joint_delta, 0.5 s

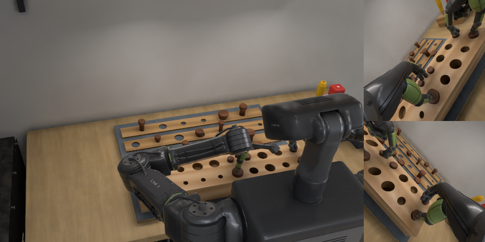R joints 74 81 -75 137 -122 61 -133, 400 -251 109, 9 2 -100, 95 28 9, 31, tips 16 24 125, 23 70 126, 7 70 125, -10 40 66, -22 39 59. L joints 72 20 -74 124 41 -92 67, 403 -36 109, 8 -3 -100, -90 44 -8, 42, tips 14 -19 124, 24 -76 126, 7 -75 126, -10 -40 66, -21 -39 60. Torso joints 402. Base. Camera -486 434 1035, 75 -23 -61, -27 -96 3

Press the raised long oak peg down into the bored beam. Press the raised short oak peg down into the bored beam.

R521425515451510554515528t499485500i500512500m500512500r500500499l501500500 L524508534493539487481490t501499500i500502500m499501500r500500501l501500500 B500500500
